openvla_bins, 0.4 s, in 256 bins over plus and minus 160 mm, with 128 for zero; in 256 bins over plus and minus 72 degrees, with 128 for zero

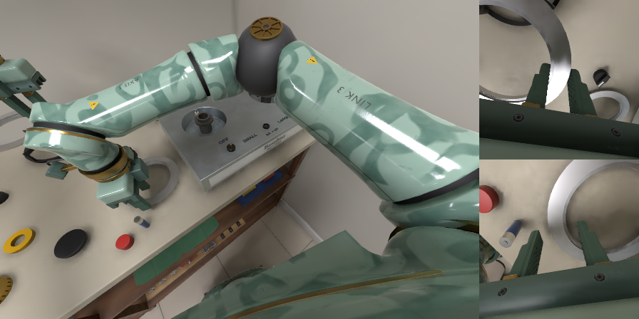R -233 89 391, 1 61 80, -37 -74 56, 46. L -483 -104 397, 0 60 80, 92 -30 23, 24. Base. Camera 405, 0 -60 -80

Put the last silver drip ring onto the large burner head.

129 136 140 128 128 128 106 128 128 128 128 128 128 24 128 128 128
